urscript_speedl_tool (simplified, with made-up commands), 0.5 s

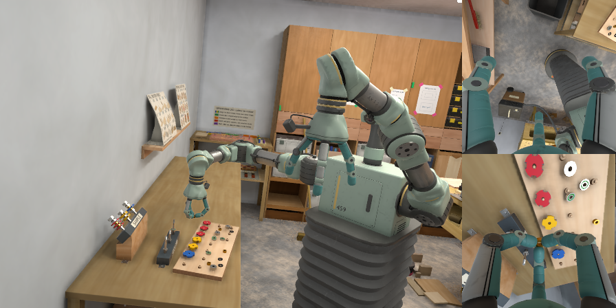R -95 592 1392, 1 100 0, 54 -1 -84, 9, tips 0 -12 132, 11 7 131, -11 6 131. L 219 208 769, 0 100 0, -70 0 72, 142, tips 0 82 147, 71 -41 147, -71 -41 147. Base. Camera 711, 2 22 98, 99 -10 0

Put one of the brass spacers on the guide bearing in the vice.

right: speedl(in_tool([-0.084, -0.065, 0.011, 0.00, -0.01, 0.10]), a=5)
right: rq_move(255)
right: set_thumb([0.000, 0.000, 0.000])
right: set_index([0.000, 0.000, 0.000])
right: set_middle([0.000, 0.000, 0.000])
left: speedl(in_tool([0.001, 0.000, -0.001, 0.00, 0.00, 0.00]), a=5)
left: rq_move(0)
left: set_thumb([0.000, 0.000, 0.000])
left: set_index([0.000, 0.000, 0.000])
left: set_middle([0.000, 0.000, 0.000])
set_base([0.000, 0.000, 0.000])
